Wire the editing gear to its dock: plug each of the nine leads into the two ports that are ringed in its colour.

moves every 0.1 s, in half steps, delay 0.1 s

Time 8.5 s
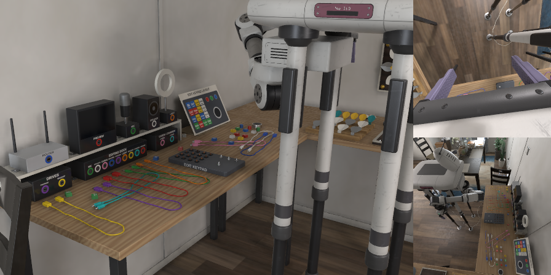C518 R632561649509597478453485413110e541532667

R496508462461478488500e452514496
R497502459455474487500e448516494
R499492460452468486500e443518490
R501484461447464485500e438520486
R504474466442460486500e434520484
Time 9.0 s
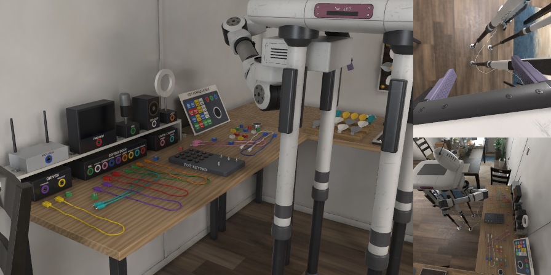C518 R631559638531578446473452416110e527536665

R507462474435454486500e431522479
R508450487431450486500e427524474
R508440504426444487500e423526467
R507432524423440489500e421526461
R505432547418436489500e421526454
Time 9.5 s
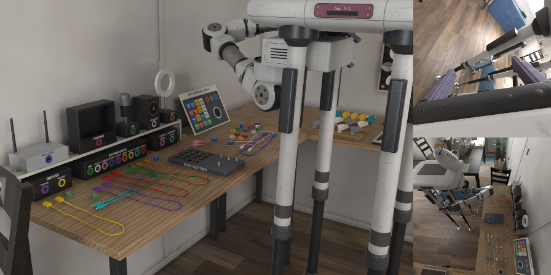C518 R633547638565537433497414449110e508541657

R497434572414434490500e421528447
R485440597408432492500e422530441
R469454619403430492500e422532434
R451476636400428494500e424532426
R432502644396428495500e428532418
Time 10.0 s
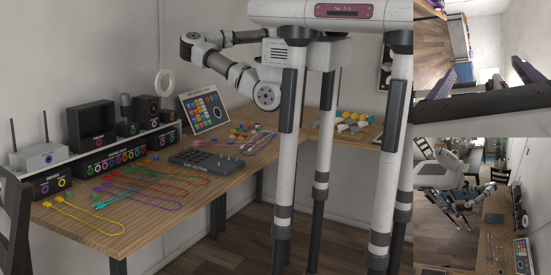C518 R626534668598488484495408539110e488548641

R414530644392430493500e434532412
R395562635389432492500e440532406
R379594617387434493500e446534401
R370622587385438493500
R369642552384440491500e462530396
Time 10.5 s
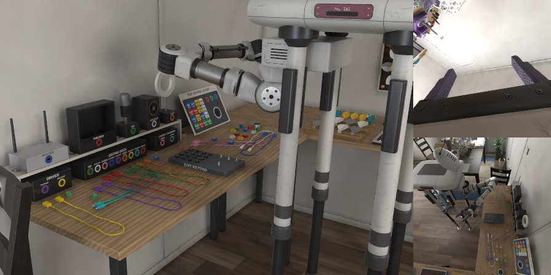C518 R599553696588497547455472584110e473557617

R371658512382444490500e468534391
R370668481389448492500e474542390
R360662478410448502500e486542399
R344646486433450518500e491546410
R335634487446454527500e497554423
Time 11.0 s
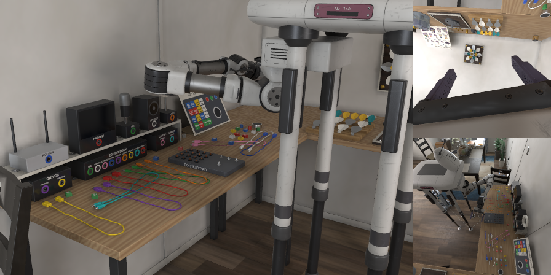C518 R559596694555552566416536542110e468568589

R334626474451456528500e502554427
R340620455453458527500e507550428
R350610437452460525500e512550435
R362600423451462521500e515552440
R376590412452464518500e517546438
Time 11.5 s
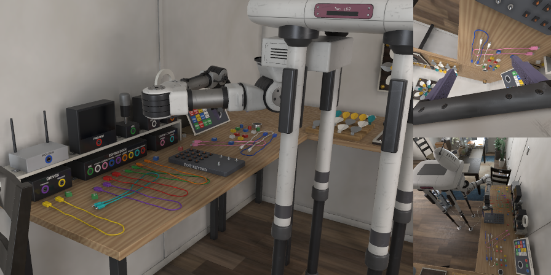C518 R524623681523582552404528499110e470583570

R390582403452466515500e519542442
R400570396454466514500e522540447
R397550396460458512500e527534443
R390522407473448513500e530522434
R388496423486440514500e530506434
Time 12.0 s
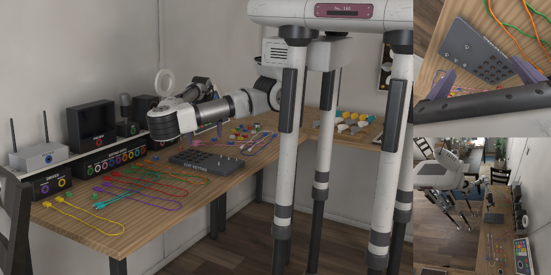C518 R494638652499597522413510452110e477593553

R393482434496440515500e532500440
R404478439500442514500e532496443
R417478437499448513500e530496448
R428478440501454512500
R442482445499460510500
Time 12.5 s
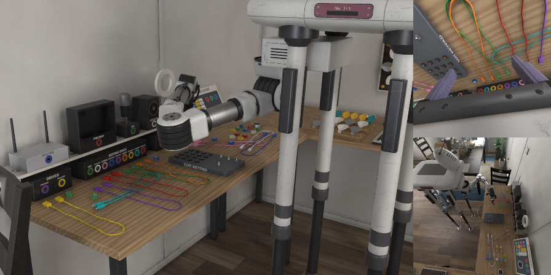C518 R474633637481597517441502420110e485593539

R453484452501464509500
R462486458500470507500
R472490466501478504500
R480492477501484504500
R488496486
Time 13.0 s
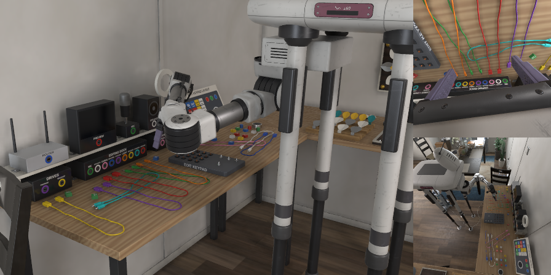C518 R465630627472595512463500407110e490592532

R496498493499496503500
hold
hold
R493508519501502502479
R486518540502504503460
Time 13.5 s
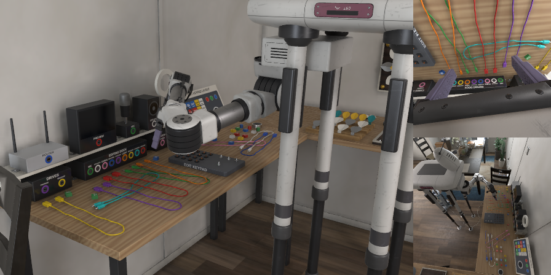C518 R464630627470595512463500407110e490592532

R478530568503506508460
R470536585505508511460
R466538597506510513460
R464540601507510514460
R463540604507510514460e464518579
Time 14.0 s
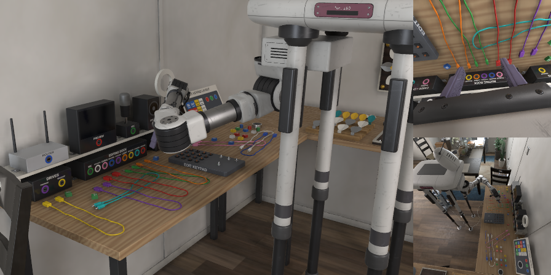C518 R457639649463591518457500410060e480598549

R465540605507510514469e468516579
R463540604509510513500e475518577
R465542603508510512500e481522575
R468544596508510512500e487524574
R471544589508510512500e492524568
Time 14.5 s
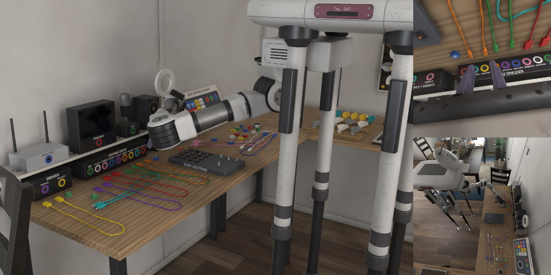C518 R448650675455585526449500414029e474602569

R477536566507506510500e497520550
R484524544504504507500
R491512523
hold
hold
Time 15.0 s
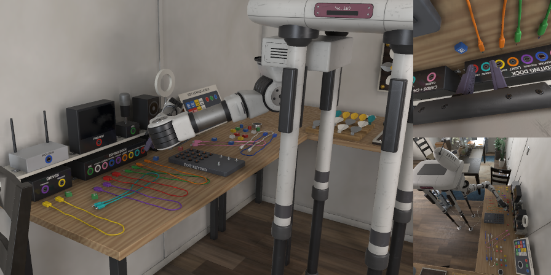C518 R444655686452582531446500416029e473606578

hold
hold
R497520499
R494542499
R494556499500498500500
R496556501e508522504
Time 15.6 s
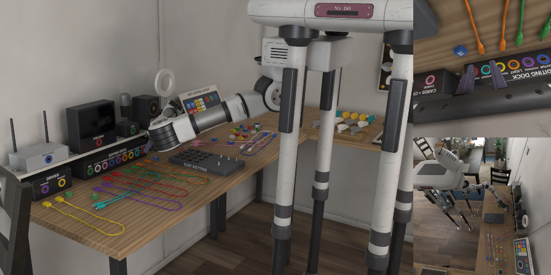C518 R443661686452582531446500416029e475609578

R500548500
R500538500
R500522500
hold
hold
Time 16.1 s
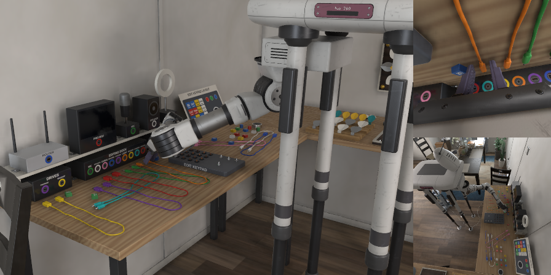C518 R443670685452582530447500415029e476612578

R500506500500500500471
hold
hold
hold
hold
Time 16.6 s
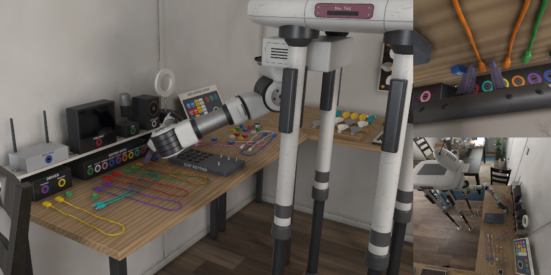C518 R442670685451582530447499415013e476612578

hold
hold
hold
hold
R502486503
R506462506
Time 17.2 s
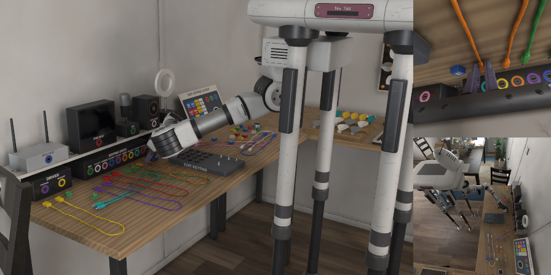C518 R443668686451582530447500415011e476612578

R518432512e486468507
R539416522e482460519
R563412540e483466543
R579420558499502498500e486472565
R585438578e490476593
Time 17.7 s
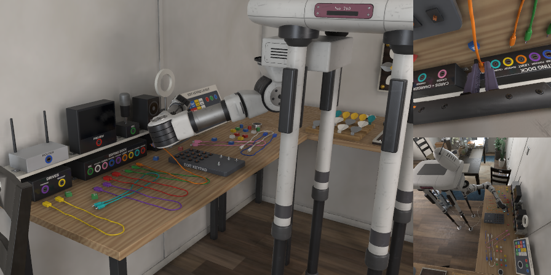C518 R457648695452582531446500416011e472604586

R584452593500502500500e497480608
R579464604e506480621
R572468608500502500500e514478623
R569462608e523478621
R564454604e531474614
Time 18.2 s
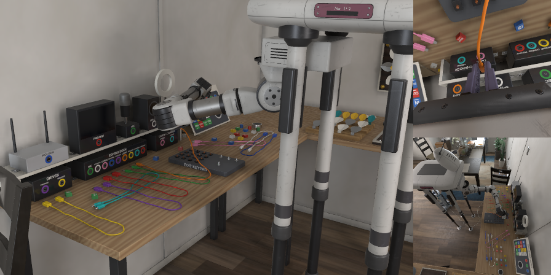C518 R475639720453583531445500416011e474599616

R546458597e533472600
R520472588501502502500e532476580
R488498568e524486554
R467520548
R461528531
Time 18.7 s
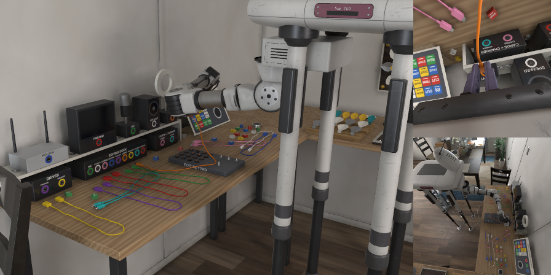C518 R477635741453582531445500417011e481594635

R467526519
R482516509
hold
R498500501
hold
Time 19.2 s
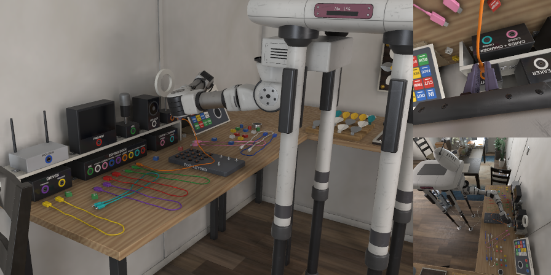C518 R474638743453582532445500417011e482595636

hold
R497502502502500503500
R492504506506500508500
R487506509508500512500
R485506510509500513500
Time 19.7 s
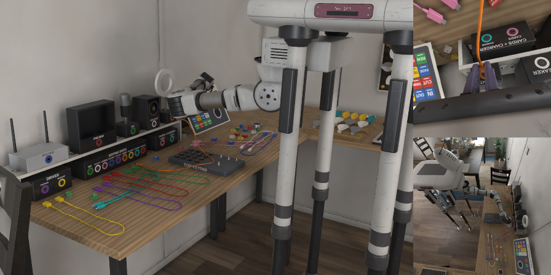C518 R472638744449579534445500417011e482596636

R483504511
R483502511503500505500
R483500511
R487498509e501492504
R488498508
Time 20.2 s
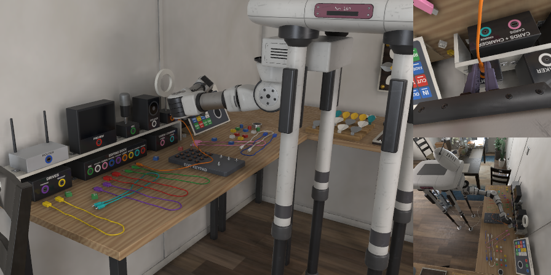C518 R469639746446576536445500417011e483596636

hold
hold
R485500510
R478500514503500505500
R473500518
R472500519506500506500
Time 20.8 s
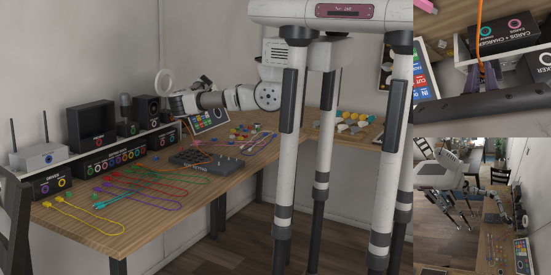C518 R468639747445576535445499416011e484596637

R473502518
R473502518
hold
hold
R472500516503502501500
R475500517499502496500
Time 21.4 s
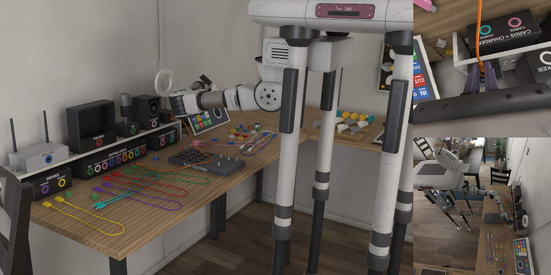C518 R468639747447577535445499416011e484596638

R475500517498500494500
R475500517499500496500
R477502516502500499500
R477502516
hold
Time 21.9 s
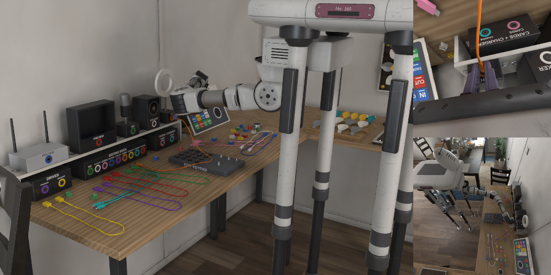C518 R468638747452582530445499416011e485594640

hold
R487502509504500502500
R497500502504500502512
R498500501e494498492
R498500501503502501500e496498493
Re498498497
hold
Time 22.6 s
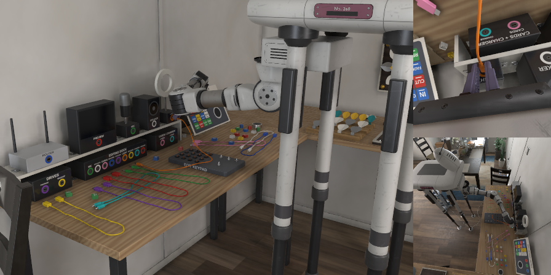C518 R467638747452582532445500417023e484594639

hold
R503498498
R510484493
R519466485
R529446476
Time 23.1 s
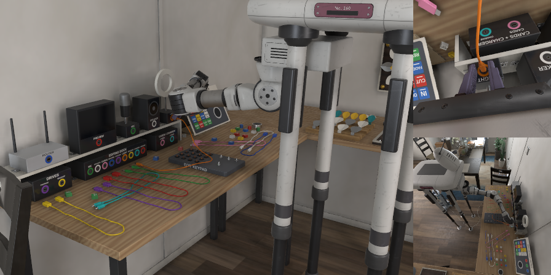C518 R469636746452582532445500417023e483593638

R530438463500498500505e481474479
R506456436e468486449
R474484407500496500511e458502420
R446510390499494498500e456518395
R434522383499494498513e462522386
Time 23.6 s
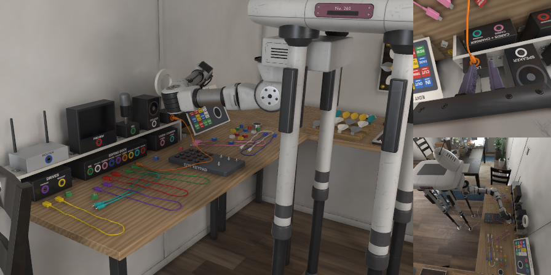C518 R470626730451581532446500416027e475592622

R426524381499494498500e469522379
R426520381500494500500e478520377
R426514381500494500500e487516379
R424508382499494498500e494510384
R424510382499494498500e503510382
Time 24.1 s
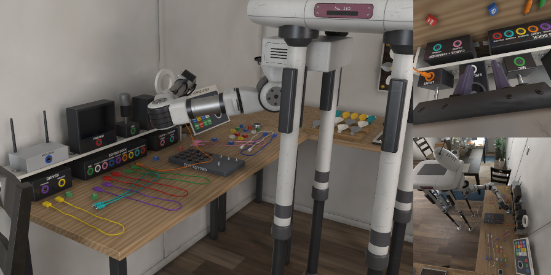C518 R449631696450582529451501413036e470597591

R425516384e511512387
R428530385500494500500e520518393
R430542388e527522400
R431554392500494500500e533526408
R434564397e537528418
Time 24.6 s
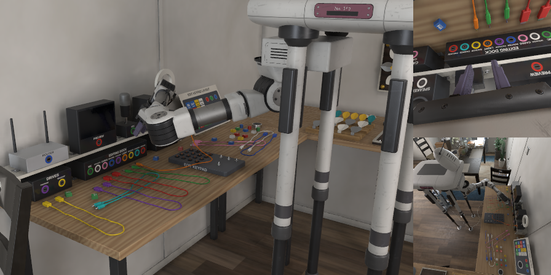C518 R432639670449582527454501411036e475602563

R442566409498496501500e535526433
R451562422498496501500e532524450
R466548446e524520467
R477532462500498500500e516512480
R491516482
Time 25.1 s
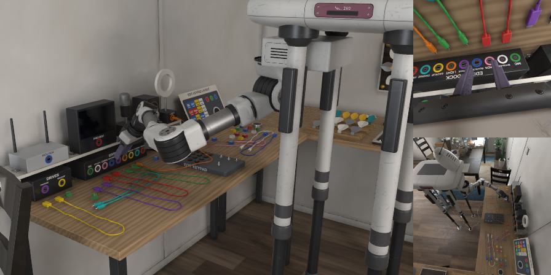C518 R419653650448582525457500410036e483607551

hold
R500500500
hold
R498502501
R498514501
R498528501500502500500
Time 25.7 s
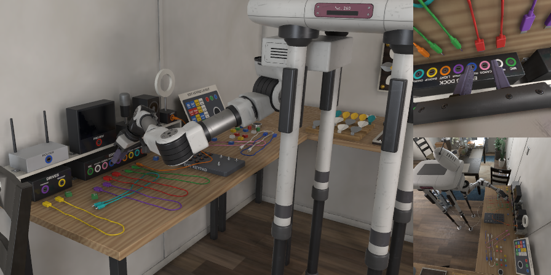C518 R418657648448582525457500410036e483608550

R497540502500504500500
R496546501500504500500
R497546499
R500542500500502500500e506514501
R498534501
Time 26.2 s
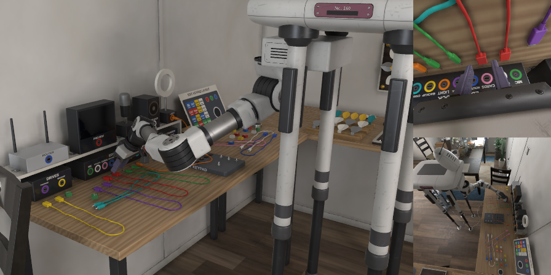C518 R418668648449582526455500411036e485613551

R500526500
R501514502
R500504500
R500504500499500498464
hold
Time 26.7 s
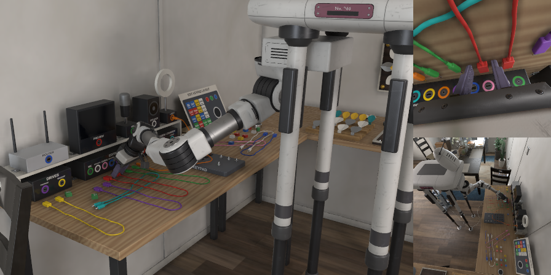C518 R417670648449582526455500411036e485614552

hold
hold
hold
hold
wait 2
R502484503
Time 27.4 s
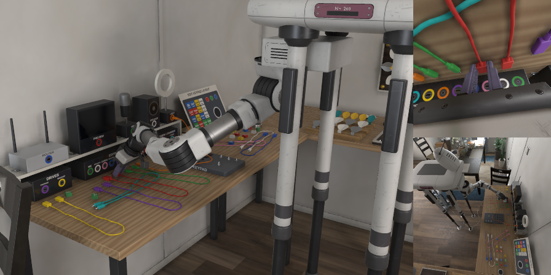C518 R417670648449582525455499411019e485614552

R505458504
R521426510500502500500e491468489
R545410518500504500500e487462492
R572410539500506500500e482464502
R588424559500508500500e477474523
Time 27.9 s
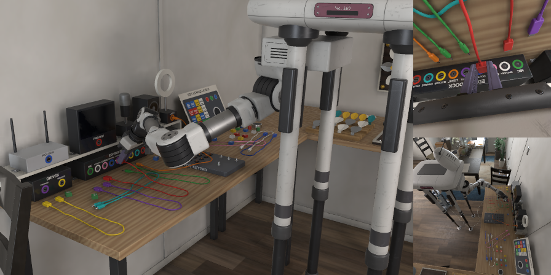C518 R429650654450582527452500412019e482607551

R591450586500508500500e471488553
R585478602500508500500e467498580
R583506610500508500500e470510595
R580526610502508499500e479520598
R560544597502506499500e490526589
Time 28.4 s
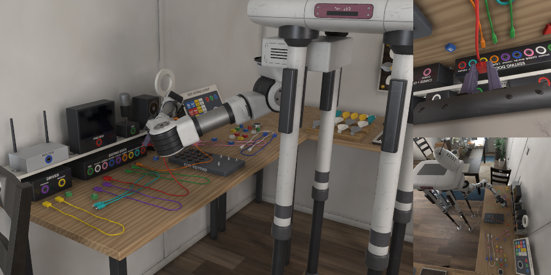C518 R448648678452582531446500416019e475607570

R533556582e498526576
R498556562500502500500
R472548545
R462536530
R468524521
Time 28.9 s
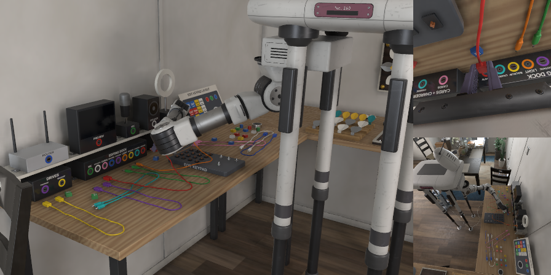C518 R447661694453582531445500417019e475612585

R481514511
R492504503
hold
hold
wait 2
R490504507
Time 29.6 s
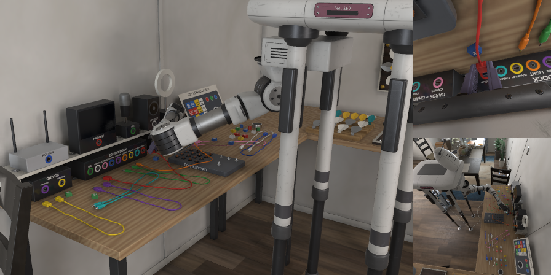C518 R445662695453582532445500417019e475613586

R479506512
R476506514e496492515
R478504514
R482500512
R485500510
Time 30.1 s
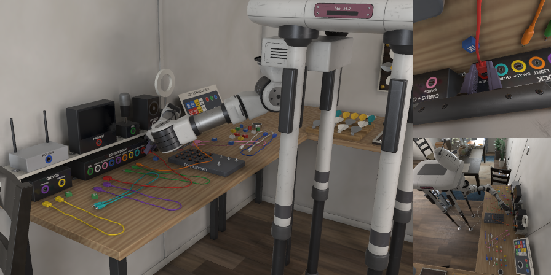C518 R440663698453583531445500417019e475612589

R488502508
hold
hold
R485502510502502503500
R478502514
R475502517503500505500
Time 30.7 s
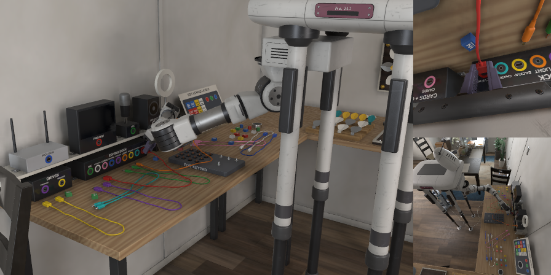C518 R439663699453583531445500417019e475611591

R477502516
R475502517506500506500
hold
hold
R487502509505500504500
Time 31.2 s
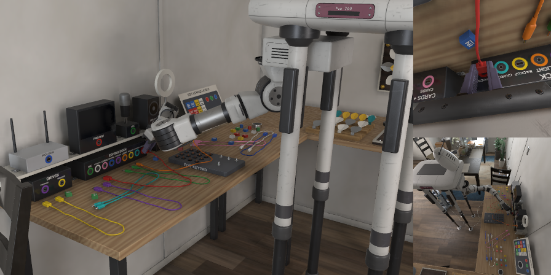C518 R439663699453583531445500417019e475611591

R495502503504500502512
R498502501
hold
hold
hold
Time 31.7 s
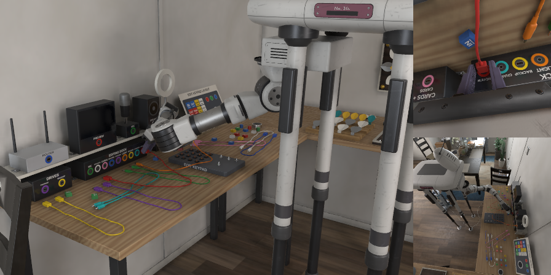C518 R439663699453582532445500417031e475612591

R500500500
R502496499e496492498
R508484494
R518470488
R527452479
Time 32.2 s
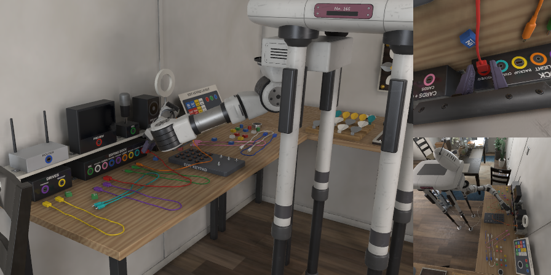C518 R440660698453582532445500417031e474611589

R530440473
R518440455500496500500e492474460
R502448438500492500500
R477468422499488498500
R458488412499486498500
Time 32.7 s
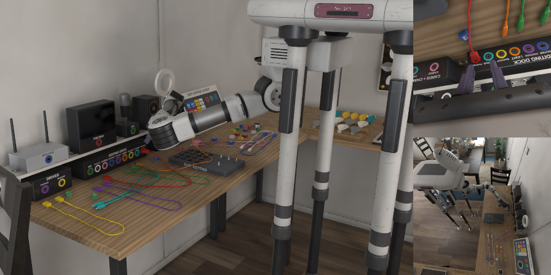C518 R443647685451582530449501414031e473606577

R449510409500486500500e516502427
R450522411500486500500e518502430
R453530416498486501500
R457532425500486500500
R468526445500490500500
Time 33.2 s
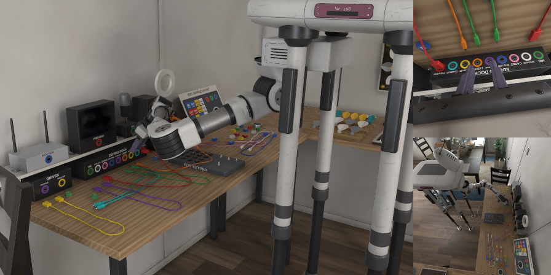C518 R431652663448582523460500408031e479609560

R477518462500494500500
R489510481
hold
hold
hold
R500514500500498500500
